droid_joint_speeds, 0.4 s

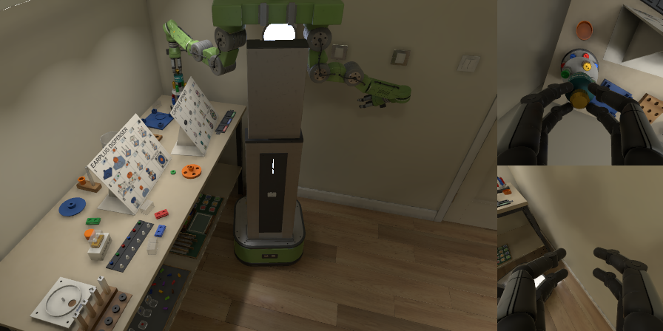R joints 88 8 61 4 100 -140 19, 264 -546 160, 67 51 -54, 60 -80 0, 40, tips 18 -28 147, 18 28 146, -18 28 146, -18 -28 147. L joints 40 26 57 22 48 -132 15, 498 554 260, 0 0 -100, -99 -13 0, 21, tips 18 19 147, 18 -19 147, -18 -18 147, -18 18 147. Torso joints 821. Base. Camera -1484 116 1150, 77 0 -64, 0 -100 -1

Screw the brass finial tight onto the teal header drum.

[0.00, 0.00, 0.00, 0.00, 0.00, 0.00, 0.00, 0.68, 0.000, 0.000, 0.000, 0.000, 0.000, 0.000, 0.000, 0.000, 0.000, 0.000, 0.000, 0.000, 0.00, 0.00, 0.12, -0.19, -0.08, 0.13, 1.86, 0.91, 0.000, -0.016, 0.000, 0.000, 0.012, 0.000, 0.000, 0.013, -0.001, 0.000, -0.013, 0.001, 0.000, 0.000, 0.000, 0.000]
